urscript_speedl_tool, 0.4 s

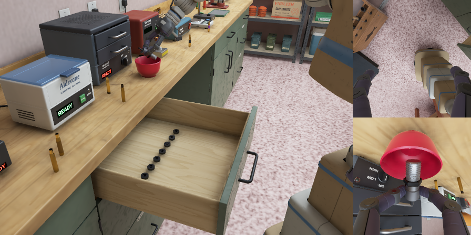R -119 363 1109, -65 71 -28, 40 0 -92, 15, tips 0 -16 145, 0 16 146. L 217 201 162, 0 100 0, -40 0 91, 126, tips 0 75 146, 0 -74 147. Camera 637, 0 51 86, 100 0 0

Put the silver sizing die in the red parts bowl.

speedl(in_tool([0.061, -0.002, 0.070, 0.00, 0.00, 0.00]), a=5) # right
rq_move(253) # right
set_thumb([0.000, -0.012, 0.010]) # right
set_index([0.000, 0.017, 0.015]) # right
speedl(in_tool([0.001, 0.000, 0.000, 0.00, 0.00, 0.00]), a=5) # left
rq_move(0) # left
set_thumb([0.000, 0.000, 0.000]) # left
set_index([0.000, 0.000, 0.000]) # left
